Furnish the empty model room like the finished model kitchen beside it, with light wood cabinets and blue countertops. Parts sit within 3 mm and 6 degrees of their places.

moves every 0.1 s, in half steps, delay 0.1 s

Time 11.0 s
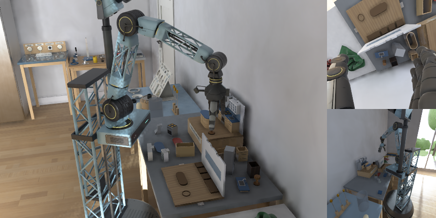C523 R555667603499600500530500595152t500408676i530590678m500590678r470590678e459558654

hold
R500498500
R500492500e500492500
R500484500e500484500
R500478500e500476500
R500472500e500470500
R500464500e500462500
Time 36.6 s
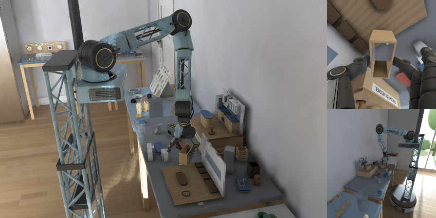C523 R524735642505599516407499537045t500465676i530598676m500533678r470598676e518565690

R502506435500432498500
R504508442500440500500e507548503
R501510453500452500500
R499518472500470500500
R499524486500484498500
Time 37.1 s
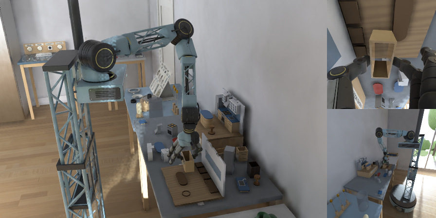C523 R524737628497598517401499485045t500465676i530598676m500533678r470598676e521578689

R501524494
R502518498
R500514500
R498512500
R500508500
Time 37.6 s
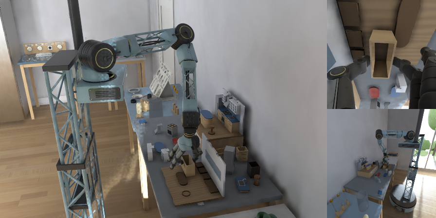C523 R524742627496599517402500481045t500465676i530598676m500532678r470598676e522584689

R498508500
R498508500
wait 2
Rt500508498m500488497
Rt500503499m500496499
R498502500t500499500m500501500
hold
R500498500t500499500m500501500
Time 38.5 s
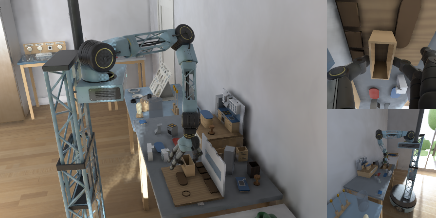C523 R524743627497599517402500481048t500463676i530598676m500534678r470598676e522585689

hold
R500496500t500497500m500503500
Rt500493500i500509495m500507500r500509495
Rt500490500i500515491m500510500r500515491
Rt500493500i500519487m500507500r500515491
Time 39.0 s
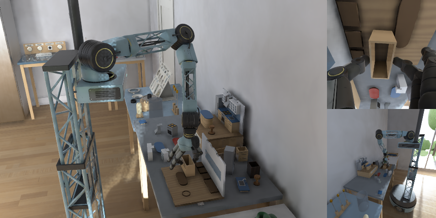C523 R524742627497599517402500481056t500459676i530602673m500538678r470602673e522585689

Ri500517488r500513491
Ri500512491r500510492
R500496500t500498500i500508494m500502500r500506495
R500482500t500495500m500505500r500505496
R500468500500504502500t500492500i500502498m500509500r500505496
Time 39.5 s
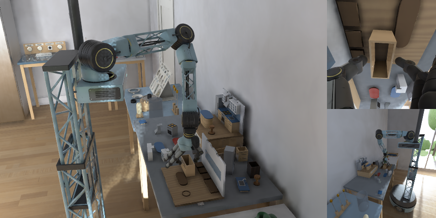C523 R524741627497599517402500481069t500453676i530623658m500545678r470617663e522583689

R498466498502520502500t500489500m500511500r500505496
R497470496502538502500t500488500m500512500r500505495
R495476497504554499500t500487500m500512500r500504496
R496480501506564499500t500487500m500512500r500504496e518464466
R494484499506568499500t500488500m500511500e518470464
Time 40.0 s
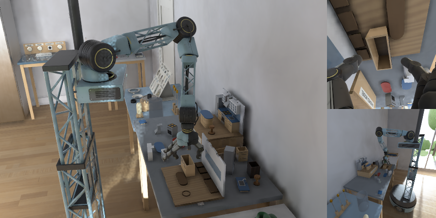C523 R523734627502598519401500511098t500439676i530624657m500560678r470620661e524575684

R496486499506568499500t500487500m500511500e516470466
R496488499506568499500t500488500m500510500
R494488499506568497500
R496488499504568497500t500496500m500503500
R494490499504566497500
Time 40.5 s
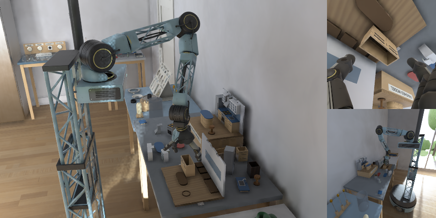C523 R522731626516597518426500567128t500423676i530624657m500575678r470621660e528567676

R496490501504558497500
R496494501502548498500
R498494500500534498500
R498496500500522498500
R498498502502512498500r500505496
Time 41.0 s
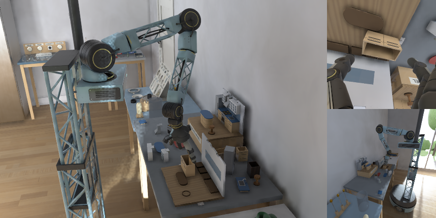C523 R522729626525596510462500592129t500422676i530624657m500575678r470621660e528562672

R500500500
R500500500500500500500
Rr500501499
R500500500
R500502498
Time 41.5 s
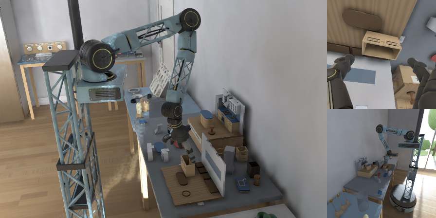C523 R521729627526596510465500594129t500422676i530624657m500575678r470625657e528562673

R500518498
R502534500500498500500
R502546502
R500550500
R500544500
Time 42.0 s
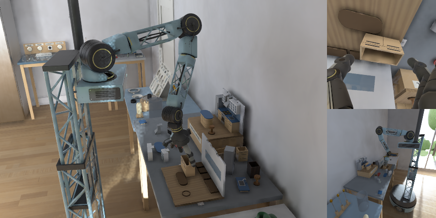C523 R522736627526596510464500593129t500422676i530624657m500575678r470625657e529568673

R498532500
R498516500
hold
R500500498
hold
hold
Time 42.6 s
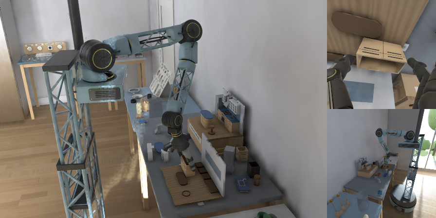C523 R522742627526596510464500593129t500422676i530624657m500575678r470625657e530576673

hold
Rt500504500m500496500
Rt500505500m500495500
Rm500495500
Rt500503500m500495500
Rt500502500m500495500
Rt500502500m500495500
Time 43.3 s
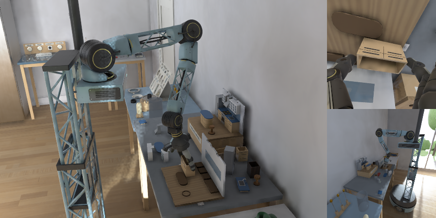C523 R522742626526596510464500593118t500427676i530624657m500569678r470625657e530576673

Rt500503500m500495500
Rt500504499m500495500
R500500500m500494500
Rt500501500m500496500r500499501
Rt500504501i500496504m500490501r500496503
Rt500509502i500493506m500485501r500493506
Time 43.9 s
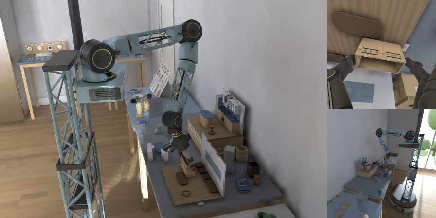C523 R522742626526596510464500593111t500429675i530624657m500564678r470625657e530576673

R500498500t500511502i500493506m500484501r500493506
R500496500t500514501i500492506m500483500r500492506
R500490500i500492506r500492506
R500484500i500492506r500492506
R500474500t500512501i500492505m500482500r500492505
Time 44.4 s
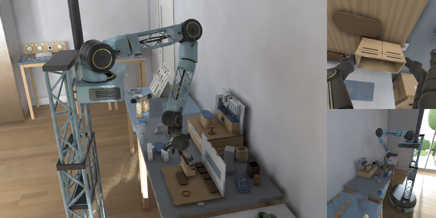C523 R522740627526596510464500593108t500431676i530613666m500562678r470613666e530575673

R500464500i500492505r500492505
R500462500i500493504r500492505
R500468500i500493504r500492505
R500478498
Ri500495502r500497502
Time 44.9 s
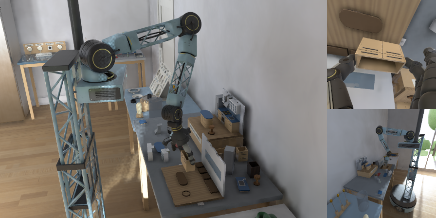C523 R522732627526596510464500593109t500430676i530602673m500562678r470602674e529566673

hold
R500500500i500497501
Ri500496502r500501499
R505500493
R512498477
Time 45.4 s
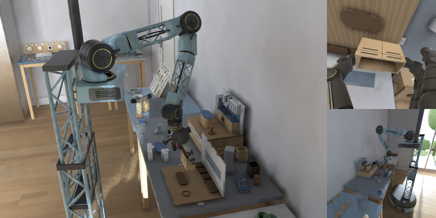C523 R522732627526596510464500593109t500430676i530596676m500562678r470600675e529565673

R521496460r500498500
R530496444
R539494426r500496501
R546492410500502498500r500496502
R551492401
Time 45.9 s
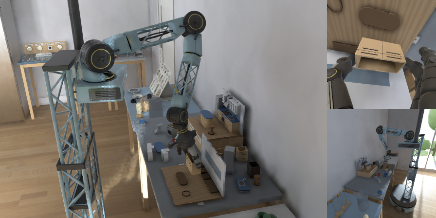C523 R529731613526596510464500593109t500430676i530595677m500562678r470597675e534564662

R554494396
R550498405
R540504419
R528512444e512516457
R515520471
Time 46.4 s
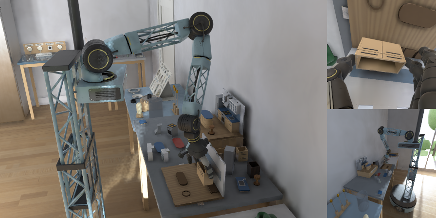C523 R541731590526596510465500594109t500430676i530595677m500562678r470595676e540563639

R506520491
hold
R500502500
hold
hold
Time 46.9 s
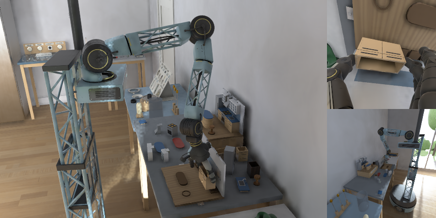C523 R542734587526596510465500594109t500430676i530595677m500562678r470595676e541567637

R500508502502500498500
R502516502
R511522502502500498500
R519520505502500498500
R523512506
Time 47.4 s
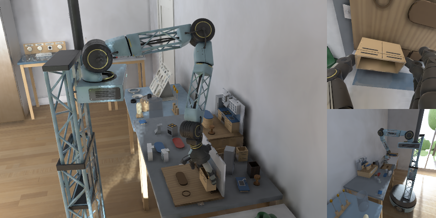C523 R544737588528595511465500594109t500430676i530595677m500562678r470595676e542570636

R523504504
R515502503
R509504502
R502508502
R500510500
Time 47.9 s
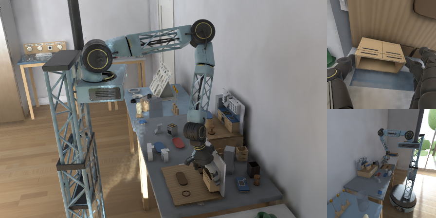C523 R548739589528595511465500594109t500430676i530595677m500562678r470595676e542571636

R498510498
R500510498
R500510500
R500510500
hold
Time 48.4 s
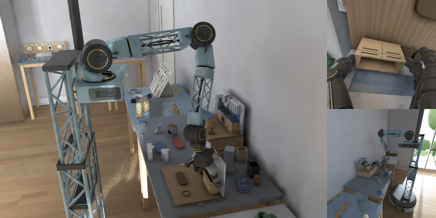C523 R548742589528595511465500594109t500430676i530595677m500562678r470595676e542574635

hold
Rt500510501m500487500
R498500500t500503500m500496500
Rt500499500m500501500
R500498500
Rt500499500
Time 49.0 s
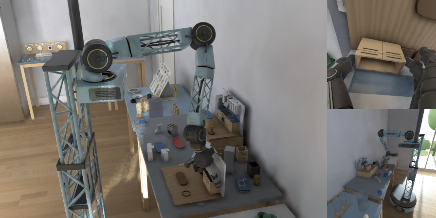C523 R548742589528595511465500594111t500429676i530595677m500563678r470595676e543575635

R500496500t500499500m500501500
Rt500497501m500503500
Rt500491501i500510495m500508500r500510495
R500498500t500491500i500517491m500511500r500519490
Rt500493500i500519489m500509500r500523486
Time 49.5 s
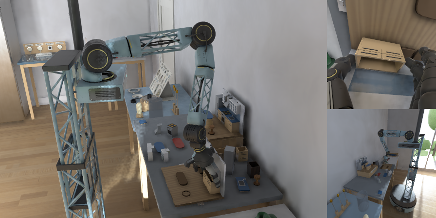C523 R548741589528595511465500594119t500425677i530596676m500567678r470596676e542574636

Rt500497499i500516489r500518487
Ri500512490r500511491
R500498500i500511491m500498500r500509492
R496484501t500503500m500495500
R494466499t500507500m500491500
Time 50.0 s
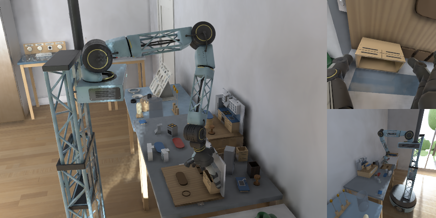C523 R548741589528595511465500594134t500418676i530620660m500575678r470620661e542574636

R489442498t500510500m500489500
R487426496t500511500m500489500
R485406497502498500500t500509500m500489500
R486392499500494502500t500507500m500489500
R493384507499484504500t500507500m500488500e461382509
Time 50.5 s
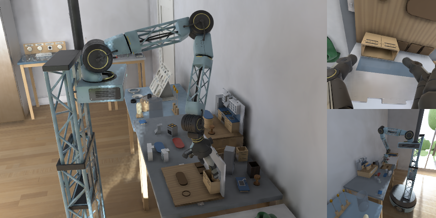C523 R545725588529595511465500593108t500430676i530625657m500561678r470621660e540559636

R505386517497474507500t500508500m500488500e453380519
R520398533496460509500t500509500m500489500e449390522
R534410540492448512500t500510500m500495500e447404532
R545426547490440514500t500510500m500496500e451428544
R552436551488436512500t500510500e458452557
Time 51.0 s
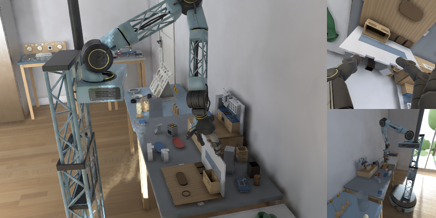C523 R547698594519597515440500580082t500440676i530625657m500545678r470621660e528530641

R555450555486434511500t500509500
R557460555483434509500t500504500
R555470557483434507500i500498501m500494499r500502498
R555476557483434505500i500500499m500499500r500503497
R555488557482434503500t500504500i500501499m500501500
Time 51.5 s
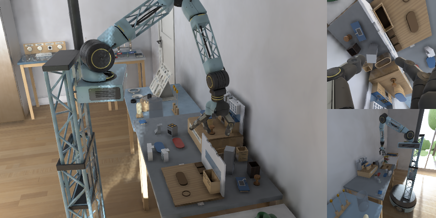C523 R561686607503600509406500534069t500450676i530624657m500542678r470621660e519524657

R555496555482434501500t500503499i500501499m500499500
R553508555484434499500t500506499i500498502m500493499r500502498
R551516556483436497500t500502500i500500501m500501500r500504496
R551526556482436493500t500502500r500503497
R551534558484436491500r500505496
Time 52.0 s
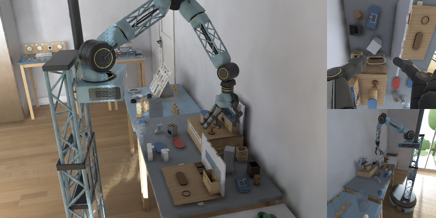C523 R575685621500600494403499475061t500454676i530624658m500538677r470619662e515529673

R551544556486434490500
R550552552488434488500
R550562550489436486500r500504496
R552568551489436484500
R548570548491438483500r500503497
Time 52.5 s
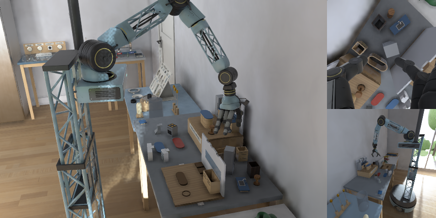C523 R588697635515598486434499425065t500454676i530625657m500542678r470622659e516537678

R545568545495442485500r500504496
R541564537497448484500r500503497
R539562534499452486500
R535560534499454486500
R534558532502458487500e554548384
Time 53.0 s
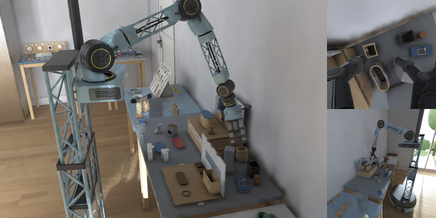C523 R600715647532594492479499402065t500454676i530625657m500542678r470621661e529545659

R531560527502462487500r500503497e549558389
R524556518502472491500e540558399
R512546508
R502530500504498497500r500503497
R498514500
